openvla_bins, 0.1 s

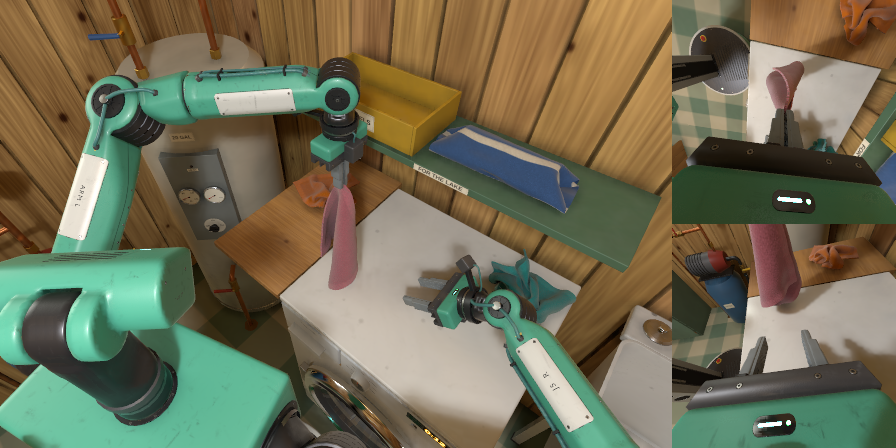R 178 148 843, -62 -4 78, 65 -58 49, 50. L 9 -88 786, 2 66 75, 66 -57 49, 2. Base. Camera 899, -3 -66 -75

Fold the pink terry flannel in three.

128 128 128 128 128 128 117 128 128 128 128 128 128 1 128 128 128
